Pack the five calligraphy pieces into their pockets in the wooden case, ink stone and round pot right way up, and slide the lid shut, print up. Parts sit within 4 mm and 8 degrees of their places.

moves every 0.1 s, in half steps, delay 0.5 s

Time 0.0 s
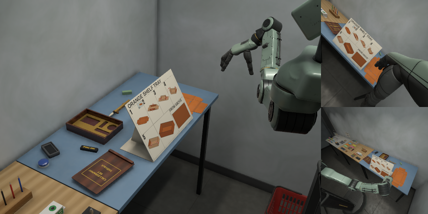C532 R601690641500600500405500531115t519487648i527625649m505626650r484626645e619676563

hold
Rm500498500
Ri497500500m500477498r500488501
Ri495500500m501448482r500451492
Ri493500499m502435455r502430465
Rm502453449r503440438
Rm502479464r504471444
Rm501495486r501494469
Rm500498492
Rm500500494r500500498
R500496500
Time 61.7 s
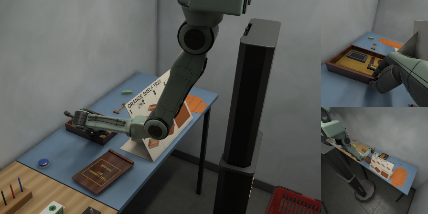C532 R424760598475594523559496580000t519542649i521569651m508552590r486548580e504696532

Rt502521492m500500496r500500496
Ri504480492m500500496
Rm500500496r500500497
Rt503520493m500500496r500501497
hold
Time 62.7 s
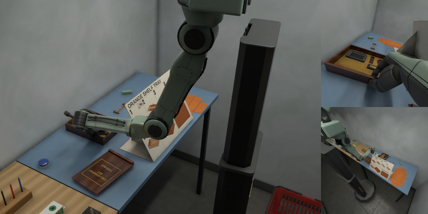C532 R424760598475594523560496580000t521546648i526565650m508552581r486549572e504696533

R489498488501502501500m500501499r500501499
R479498476501504501500
R473496467500506500500
R470496465500506500500
R470498465500506500500
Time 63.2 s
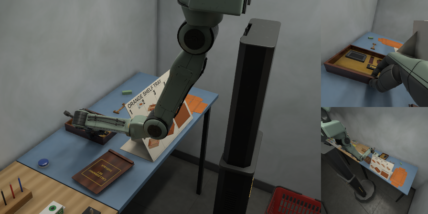C532 R424760599475594523560496580000t521546648i526566651m508553577r486550568e504696533

R470498465500506500500
R470496465500506500500
R470496465499506501500t502519493i500479491
R470498465497506500500
R470498465499504499500
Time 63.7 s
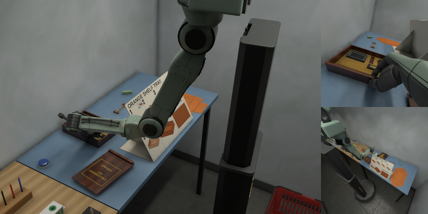C532 R417760592476594525564496577000t521546648i526566651m508554576r486551567e496693532

R471496463500504500500
R471496463500506500500
R470498465500506500500
R471498466
R473498467499502501500
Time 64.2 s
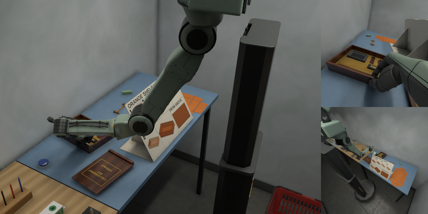C532 R409760582478594526569496572000t521546648i524566651m508554576r486551567e485688530

R476496473499504501500
R483496480
R488496486
R495498493
hold
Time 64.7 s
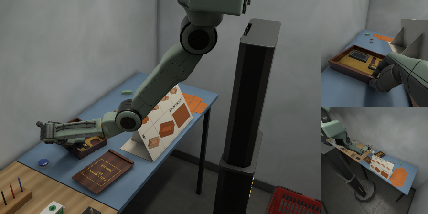C532 R402760574479594528572495569000t521546649i524566650m508554576r486551567e476682527

R501500499
hold
R500498500500500500500
hold
Rt502515495i501484494
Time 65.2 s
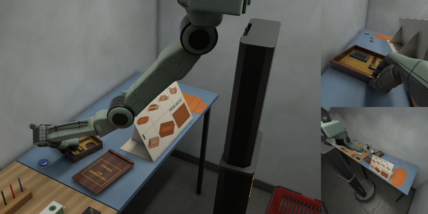C532 R397760569479594528573496568000t521546649i524566650m508554576r486551567e470677525

Rt501505498i500495498
Rt500499500i501500500
Ri501501500
hold
Rt501500500i500501500
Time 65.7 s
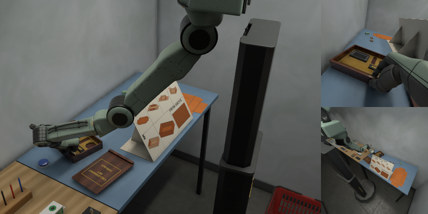C532 R397760569479594528573496568000t521546649i523566651m508554576r486551567e469677526

Rt501497500i500502500
Rt500493499i499507499m500499504r500499503
Rt499491499i498508499m500498508r500498507
Rt499495500m500499510r500497508
Ri498503500r500498508
Rm500501506
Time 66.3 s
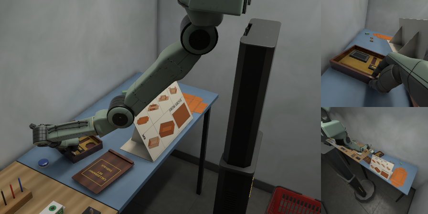C532 R397760569479594528573496568000t521544649i524569651m508554576r486551567e469677526

Rt499500500m500500503r500500503
Rm500500503r500500502
hold
hold
hold
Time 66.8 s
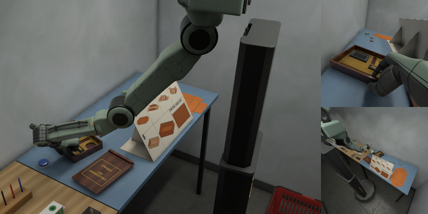C532 R397760569479594528573496568009t520536649i521577650m508552586r487548577e469677525

hold
R501500499
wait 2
R500500500
hold
R500498500
R500482500
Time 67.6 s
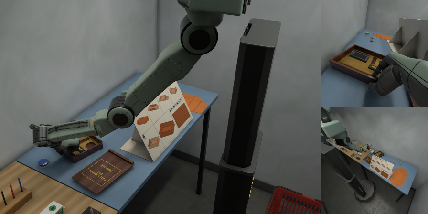C532 R398760569479594528573496568009t519536648i521577650m508552590r486548580e470678525

R500464500499498499500t500497500i499502500
R492452500497486495500
R483452498494470492500
R477460496494458489500t500497500i499504500
R474468496494450486500t500499500i500502500
R473476494494446486500t500496500i499505500
R474482496494446486500t500498500i500501500
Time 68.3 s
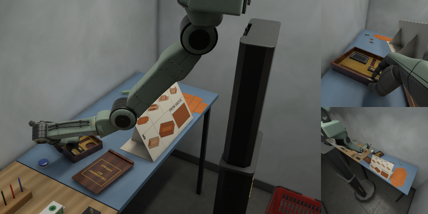C532 R397753568480594526570496571012t519534648i520578650m508552590r486548580e473680525

R476486494495446488500t500495500i499504500
R477488493495446488500t500499500i500501500
R480492493498446487500t500496500i499505500
R481496491499446486500t501499500i500501500
R481498491501448487500t501496500i500504500
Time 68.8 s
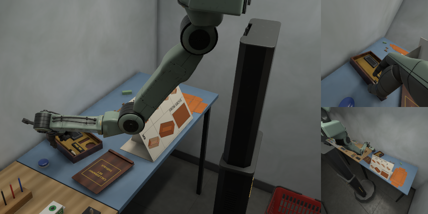C532 R390745566484598510530495595018t519530648i520582650m508552590r486548580e480685526

R481498491502446489500t500499500i500501500
R482500490502446489500t500495500i500504500
R484500488505446488500t500499500i500501500
R485500487507446490500t500496500i500504500
R488500486508446491500t500499500i500501500
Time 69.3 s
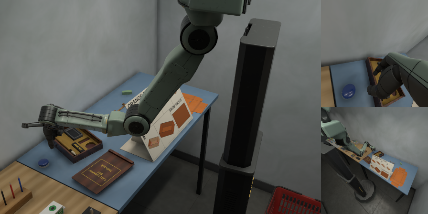C532 R385743564494600502479496598023t520527648i520586650m508552590r486548580e485688527

R487500488510446492500t500495500i500504500
R488504486511446491500t500499500i500501500
R491506486511446491500t500496500i499504500
R491508486511446494500t500499500i499501500
R489512485511446497500t500496500i500504500
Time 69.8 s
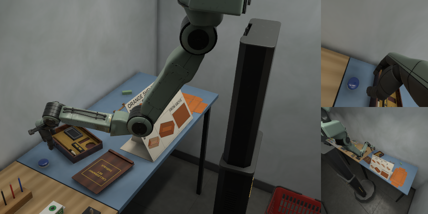C532 R381743561503600507433497574029t519523648i520590650m508552590r486548580e488689528

R492516485513448498500t500493500i500507500
R493522483515448498500t500493500
R493526483516448501500
R494528486513454501500
R497530489511462499500t501500500i500499500
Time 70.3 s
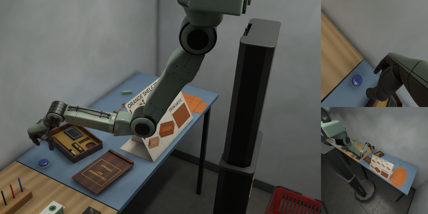C532 R377745557503598520405497531034t519519648i519593650m508552590r486548580e491691529

R498532493507474501500i500499500
R500536497504484501500t500501500
R501528499
R500518500
R500510500
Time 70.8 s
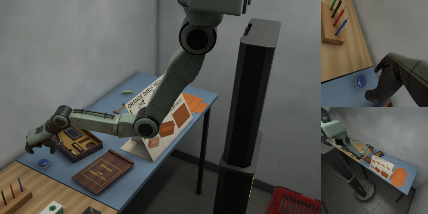C532 R375751554492594533401497486044t519513648i519600650m508552590r486548580e494692530

R500504500
hold
hold
hold
R500508497t500501500
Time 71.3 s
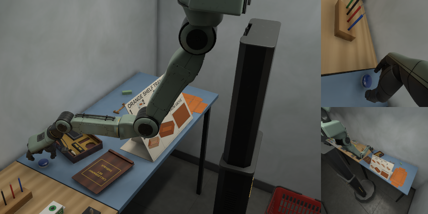C532 R375758554490593534402497479043t520513648i519599650m508552590r486548580e493692530

R500516497t500505500i500496500m500500499r500500499
R501520499t500502500i500499500m499500500r500501500
R500518500t500504500i500496500m499500500
R500516500t500503500i500497500m500501500
R500512500t500508499i501492499m501500498r500500498
Rt500501500i500498500m501500500r500499500
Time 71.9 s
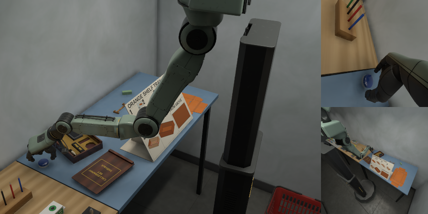C532 R375759553490593534402497479043t520514648i519599650m508552590r486548580e493692530

hold
Rt500499501i500499500
Rt500504501i500495500
Rt500504500
Rt500505500i500495500
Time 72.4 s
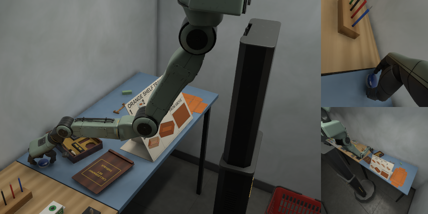C532 R375764553490593534402497479031t520522648i520591650m508553588r487549578e493692530

Rt500505500i500495500
Ri500495500
Rt500502499i500497499
Rt500508498i501491498m500500498r500501498
Rt501514497i502486497m500500496r500500496
Rt501515497i502486497
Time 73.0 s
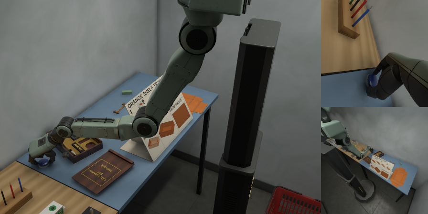C532 R375764553490593534402497479026t519525649i520587650m508552589r487548579e493692530

Rt501516497i502485497m500500496r500500496
Rm500500496r500500497
Rm500500496r500500497
Rm500500496r500501497
hold
R500496500t501515497m500500496r500501497
R500482500
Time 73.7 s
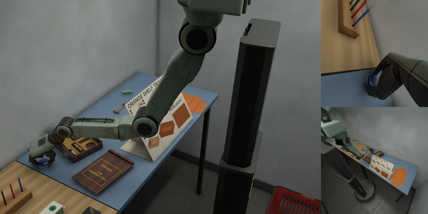C532 R375764553490593534402497479024t520526648i520585650m508553583r486548574e493692530

R500464500500502500500m500501497r500501497
R501440501500506497500
R510426507501508496500
R537438525503510494500m500501499r500502499
R565464545502512491500
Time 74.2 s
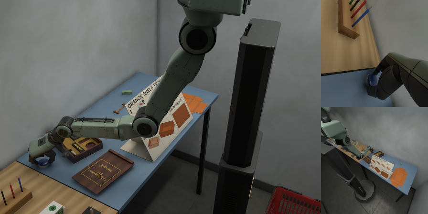C532 R375762553490593534402497479024t520526648i520585650m508553578r486549570e493692530

R581484554500514492500
R585496558500514492500
R587502559502512491500
R587504556502512491500
R587502556500512492500
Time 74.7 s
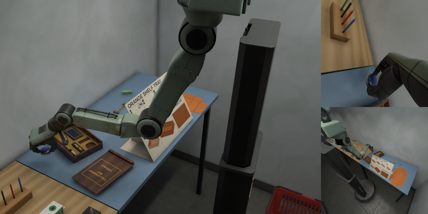C532 R383747558496593536401501487025t520526648i520585650m508554576r486552567e499694530

R584502556500512492500
R573502550501512493500
R559502539503510494500
R543506530503506494500
R529510521501504496500
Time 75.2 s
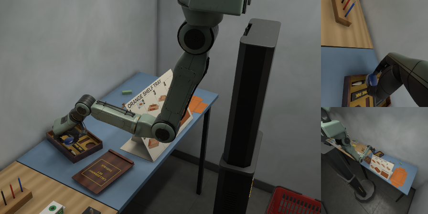C532 R406747574506593535400507498025t520526648i520585650m508554576r486552567e514698530

R516514509
R506514503
R501510501
hold
hold
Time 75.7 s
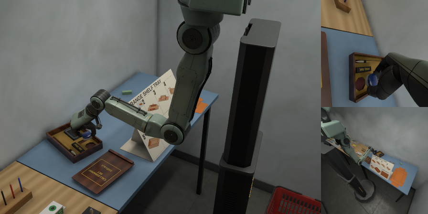C532 R421748584512593535401511506025t520526648i520585650m508554576r486552567e521700529

hold
R500512500499502499500
R501526501
R501532501
R500530500
R501522499
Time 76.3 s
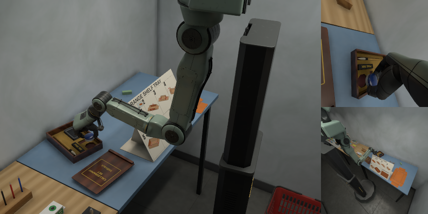C532 R422750584513593535401512506025t520526648i520585650m508554576r486552567e522700529

R500514500
R500510500
R500508500
R500506500
R500506500
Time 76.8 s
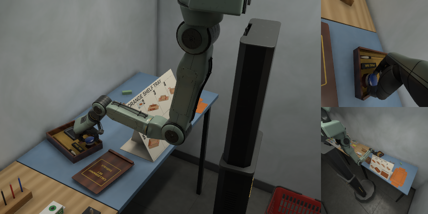C532 R422757584514593535401512507025t520526648i520585650m508554576r486552567e522700529

R497506500
R496504499
hold
hold
hold
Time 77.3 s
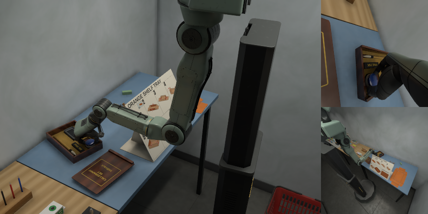C532 R422759584514593535401512507025t520526648i520585650m508554576r486552567e522700529

R500504500t500511498i501489498
Rt500504500i500496500
Rt500499500i500501500
hold
Ri500501500
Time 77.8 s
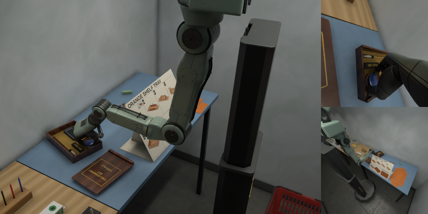C532 R422760584514593535401512507025t520526648i520585650m508554576r486552567e521700529

Rt500500499i500501500
Rt500499500i500503500
Rt500498500i500503500
Ri500504500
hold
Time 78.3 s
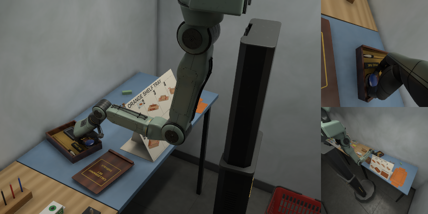C532 R422760584513593535401512507028t520523649i520586650m508554576r486552567e521700529

Rt501498500
Ri500504501
Rt501497500
Ri500504501
hold
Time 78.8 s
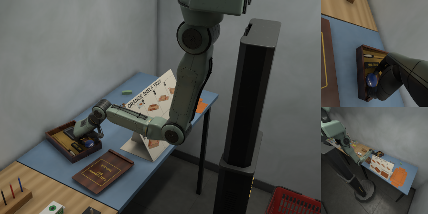C532 R422760584513593535401512507028t519523648i519587649m508554576r486552567e521700529

hold
Ri500504501
R501504501t502496501
hold
R501504501500500497500i500505500
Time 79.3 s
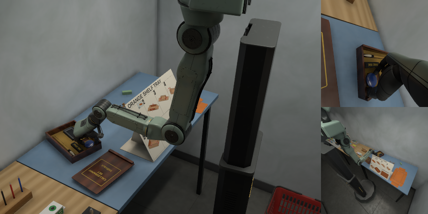C532 R422760584513593535401512507029t519523648i520588650m508554576r486552567e521700529

hold
hold
R500492500i499505500
R497480500t501495500
R497470500t500496500i500499500
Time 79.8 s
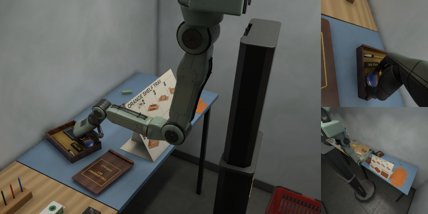C532 R422760584513593535401512507029t520523648i520588650m508554576r486552567e521700530

R500462500t498497500i500497500
R501464499t497498500i500496500
R500470500t496498500
R500478500t496499500
R500484500
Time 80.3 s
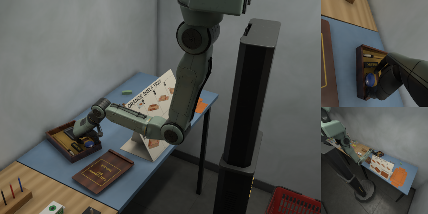C532 R421757584514593535401513506034t523520649i519593650m508554576r486552567e521700530

R500490500
Rt497500499
hold
Rt496501499
hold
